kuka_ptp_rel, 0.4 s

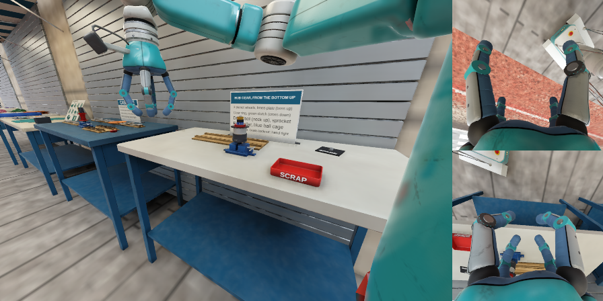R joints 86 50 -60 87 94 -102 81, 509 -203 191, 0 1 -100, 90 -43 -1, 48, tips 0 -35 123, 27 0 124, 0 27 124, -27 0 124. L joints 64 51 -42 101 -98 110 -34, 471 249 131, 0 0 -100, 0 -100 0, 126, tips 0 73 123, 73 0 123, 0 -73 123, -73 0 123. Torso joints 427. Base. Head -46 18. Camera 142 -67 213, 66 -68 -32, -72 -70 0

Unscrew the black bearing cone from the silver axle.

R: PTP_REL {A1 1.42, A2 0.07, A3 0.26, A4 -5.00, A5 0.01, A6 -1.28, A7 29.00}
R: GRIP(22.0)
R: SET_thumb({thumb_x 0.0, thumb_y 5.2, thumb_z -1.1})
R: SET_index({index_x -5.0, index_y 0.0, index_z -1.2})
R: SET_middle({middle_x 0.0, middle_y -5.0, middle_z -1.2})
R: SET_ring({ring_x 5.0, ring_y 0.0, ring_z -1.2})
